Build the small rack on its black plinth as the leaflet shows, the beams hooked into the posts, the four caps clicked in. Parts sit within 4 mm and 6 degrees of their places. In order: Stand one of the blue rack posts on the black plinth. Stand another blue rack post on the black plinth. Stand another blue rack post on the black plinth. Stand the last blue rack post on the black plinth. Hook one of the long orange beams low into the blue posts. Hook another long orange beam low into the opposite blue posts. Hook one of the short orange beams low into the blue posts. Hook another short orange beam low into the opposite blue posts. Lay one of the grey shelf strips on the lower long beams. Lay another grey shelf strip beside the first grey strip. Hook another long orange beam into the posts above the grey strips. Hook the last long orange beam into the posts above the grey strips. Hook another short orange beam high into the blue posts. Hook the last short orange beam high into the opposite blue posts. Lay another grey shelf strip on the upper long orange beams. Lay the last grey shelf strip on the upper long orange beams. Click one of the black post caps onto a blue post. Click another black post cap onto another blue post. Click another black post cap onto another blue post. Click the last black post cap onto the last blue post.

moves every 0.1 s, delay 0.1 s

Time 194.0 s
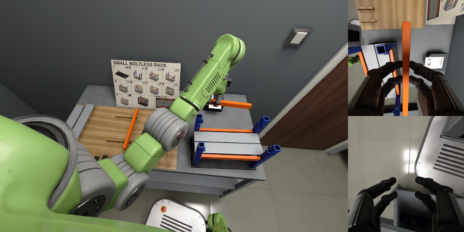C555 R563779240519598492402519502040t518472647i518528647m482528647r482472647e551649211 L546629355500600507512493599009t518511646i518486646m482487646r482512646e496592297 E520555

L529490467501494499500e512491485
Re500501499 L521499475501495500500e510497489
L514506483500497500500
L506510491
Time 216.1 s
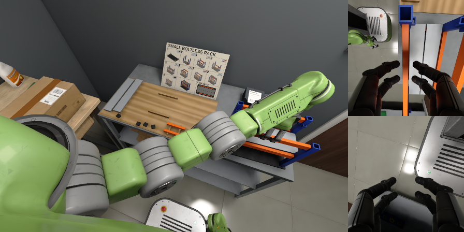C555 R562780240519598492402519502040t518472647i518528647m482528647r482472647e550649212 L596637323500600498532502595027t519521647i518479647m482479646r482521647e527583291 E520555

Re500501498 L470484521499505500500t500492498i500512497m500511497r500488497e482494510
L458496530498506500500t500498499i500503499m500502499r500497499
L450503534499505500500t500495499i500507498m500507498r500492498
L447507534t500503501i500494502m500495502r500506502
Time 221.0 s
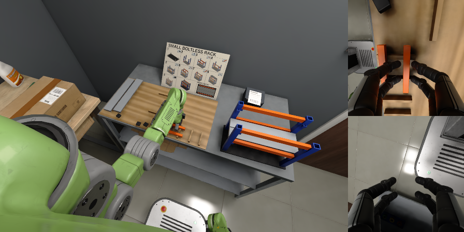C555 R563779240519598492402519502040t518472647i518528647m482528647r482472647e551649211 L503695364500600500534500594016t519516646i518484647m482484647r482516647e473623294 E520555

Lt500496500i500505500m500505500r500495500
Lt500496500i500505500m500505500r500495500
Lt500501500i500503500m500501500r500499500
L500500499t500496498i500508497m500507497r500492497
Lt500491496i500515493m500515493r500485493
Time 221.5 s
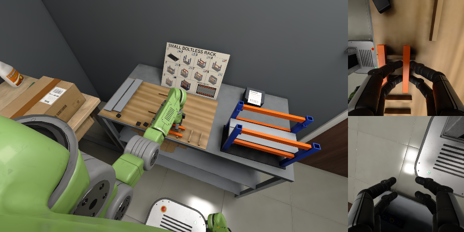C555 R563779240519598492402519502040t518472647i518528647m482528647r482472647e551649211 L503695365500600500534500594012t519515647i518487647m482486647r482514647e473623294 E520555

Lt500486494i500519490m500520490r500479490
Lm500519491
L500496499
L500490499i500517492m500518492
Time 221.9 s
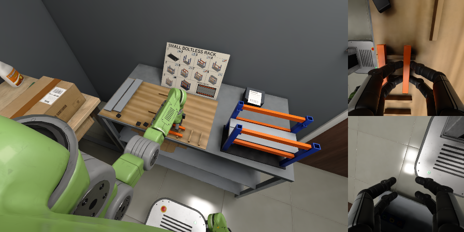C555 R563779240519598492402519502040t518472647i518528647m482528647r482472647e551649211 L503695364500600500534500594008t519513646i518489646m482488646r482513646e473623294 E520555

L499484500
L499478500
L502472500500502500500
L507465499500505500500
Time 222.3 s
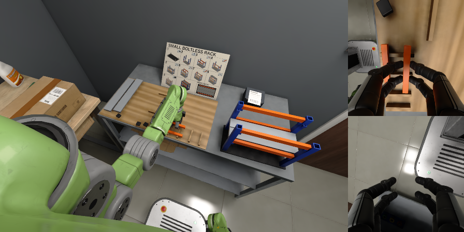C555 R563779240519598492402519502040t518472647i518528647m482528647r482472647e551649211 L503687365500600500535500594008t519513646i518489646m482488646r482512646e473620293 E520555

L517462499500511500500
L532462499500520501500e516476510
Re500500500 L543462499500526501500e523471513
L548463498499529500500
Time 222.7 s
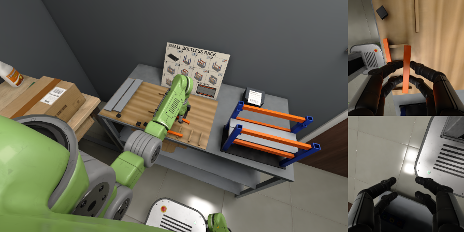C555 R563780240519598492402519502040t518472647i518528647m482528647r482472647e551649212 L514672365500600501555500584008t519513646i518489646m482488646r482512646e480611297 E520555

L550464495499530500500
L550463492500530500500
L549464489500530500500
L548464487500529499500e529477506
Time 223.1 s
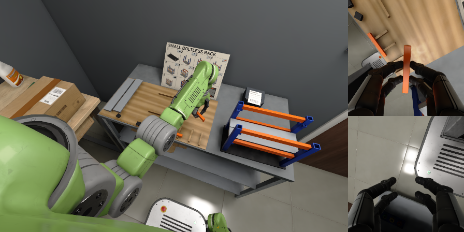C555 R563779240519598492402519502040t518472647i518528647m482528647r482472647e551649211 L535656362499600500586501551008t519513646i518489646m482488646r482512646e492598301 E520555

L548465485500529499500e530480505
L548466483500529499500e530479503
L546467482500527499500e530479502
L542469482500525500500e528481501
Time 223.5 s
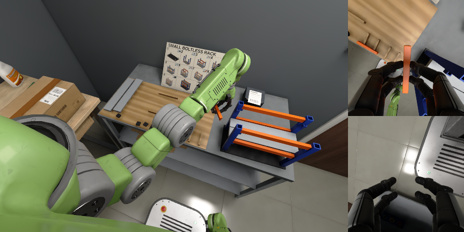C555 R563779240519598492402519502040t518472647i518528647m482528647r482472647e551649210 L557640356499600500600501509008t519513646i518489646m482488646r482512646e505589302 E520555

Re500499502 L536472483500522500500e525483500
L530476484500519499500
L523486487500515499500
L516497490500510499500e511498498
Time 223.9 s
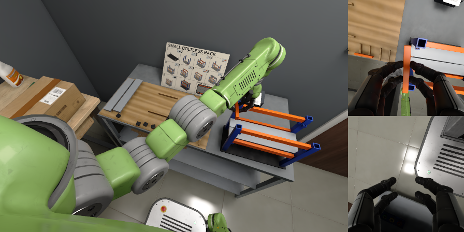C555 R562779240519598492402519502040t518472647i518528647m482528647r482472647e550649211 L572630349499600500597501477008t519513646i518489646m482488646r482512646e514581301 E520555

L509504493500506499500e507507499
Re500499501 L502509497e502510500
L499508499
hold
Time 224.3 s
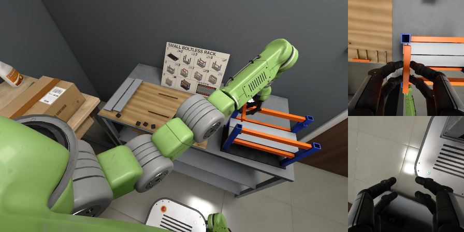C555 R562779240519598492402519502040t518472647i518528647m482528647r482472647e550649211 L576632347499600500595501470008t519513646i518489646m482488646r482512646e516584301 E520555

L498500500
hold
hold
hold
L498499499
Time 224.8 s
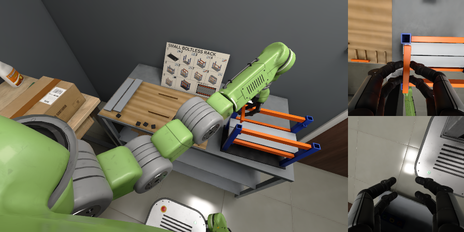C555 R562779240519598492402519502040t518472647i518528647m482528647r482472647e550649211 L576633347500600500595501470008t519513646i518489646m482488646r482512646e516584301 E520555

L497499499
hold
hold
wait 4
L498502500500499499500
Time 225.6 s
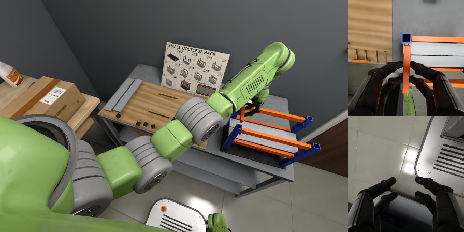C555 R562779240519598492402519502040t518472647i518528647m482528647r482472647e550649211 L576633347500600500595501470008t519513646i518489646m482488646r482512646e515585301 E520555

L497506501499498498500
L497508500
L498508500
L499510499
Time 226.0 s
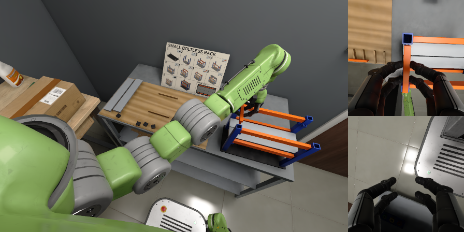C555 R562779240519598492402519502040t518472647i518528647m482528647r482472647e550649211 L576636347501600499596499472008t519513646i518489646m482488646r482512646e515587301 E520555

L499512499
L499513499
L499512499
L498510499
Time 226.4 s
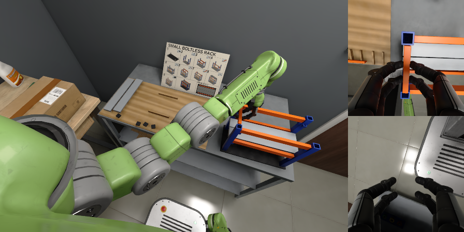C555 R562779240519598492402519502040t518472647i518528647m482528647r482472647e550649211 L576642347501600499596499472008t519513646i518489646m482488646r482512646e514591301 E520555

L498508499500500499500
L499507500
L498507499
L498506499
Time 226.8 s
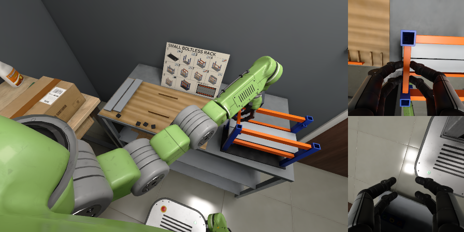C555 R562779240519598492402519502040t518472647i518528647m482528647r482472647e550649211 L576646347502600499596498472008t519513646i518489646m482488646r482512646e514593301 E520555

L499505499
L499502499
hold
hold
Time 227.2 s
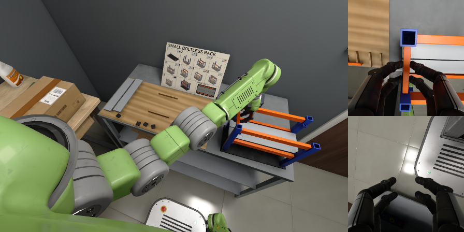C555 R563779240519598492402519502040t518472647i518528647m482528647r482472647e551649211 L576647347502600499596498472008t519513646i518489646m482488646r482512646e514594301 E520555

Lt500490496i500513495m500513495r500485494
Lt500497498i500504498m500505498r500495498
Lt500501500i500499500m500499500r500501500
Lt500501500i500499500m500499500
Lt500502500i500499500m500498500r500502500
Lt500502500i500498500m500498500r500502500
Lt500506500i500493500m500494500r500507500
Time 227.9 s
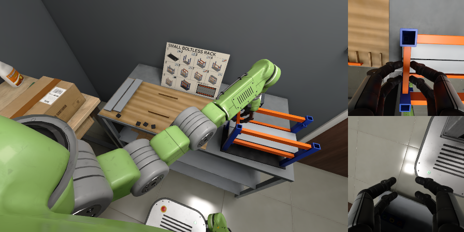C555 R562779240519598492402519502040t518472647i518528647m482528647r482472647e550649211 L576648347502600499596498472013t519515646i518486646m482485646r482515647e514594301 E520555

Li500493500
Lr500505500
hold
Lm500499500
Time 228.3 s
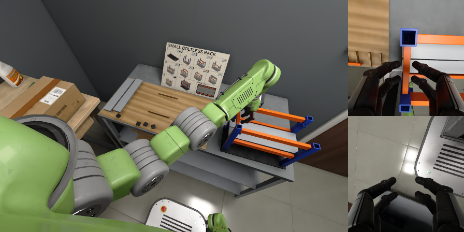C555 R562779240519598492402519502040t518472647i518528647m482528647r482472647e550649211 L576648347502600499596498472025t519521646i518480646m482480646r482521647e514594301 E520555

L499492500
L499483500
L498473500t500500501
L495468500500499500500t500499501i500502500m500501500r500498500
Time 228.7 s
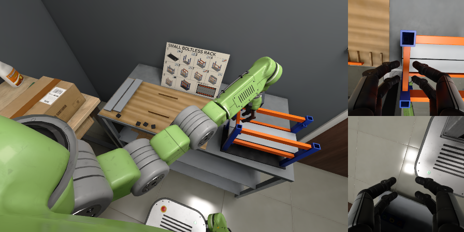C555 R562779240519598492402519502040t518472647i518528647m482528647r482472647e550649211 L576643347502600499596498472026t519521646i518479646m482480646r482521647e514591301 E520555

L486475503500493500500t500498500i500504499m500504499r500495499
L474489507500487501500t500493498i500511497m500511497r500488497
L461508511499481501500t500497499i500502499m500502499r500498499
L452522514499476501500t500501500i500498501m500498501r500502501
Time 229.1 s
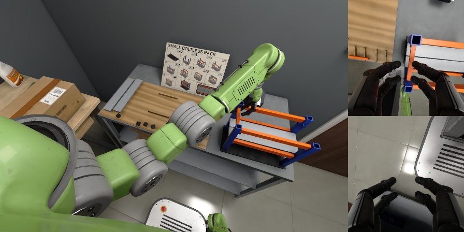C555 R562779240519598492402519502040t518472647i518528647m482528647r482472647e550649211 L568635350502600500599498485016t519517646i518485645m482485645r482514645e508592301 E520555

L446529514499472501500t500503501
L444530512500471501500
L443531508500470501500
L443532506500470501500r500501500
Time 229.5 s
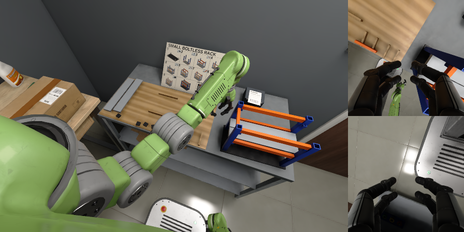C555 R563779240519598492402519502040t518472647i518528647m482528647r482472647e551649211 L546647355502600500596498526021t519519646i518481646m482482646r482518647e493606298 E520555

L444533503499469501500
L444533500499469501500
L445532497500470502500
L448532495500470502500
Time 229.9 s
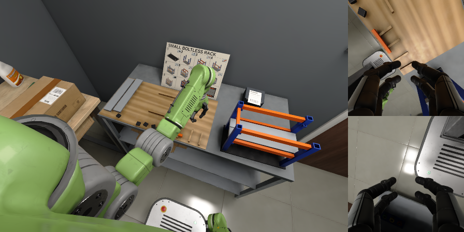C555 R563779240519598492402519502040t518472647i518528647m482528647r482472647e551649211 L521661357502600500574499567022t519519646i518481646m482481646r482519647e479620292 E520555

L453529493500472501500
L459526492500476501500
L470523493499482501500
L479521495499487501500
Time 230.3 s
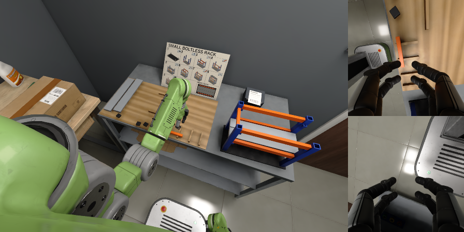C555 R563779240519598492402519502040t518472647i518528647m482528647r482472647e551649211 L502674354501600500543499590022t519519646i518481646m482481646r482519647e470629285 E520555

L489517497500493501500
L497513498
L500507499
hold
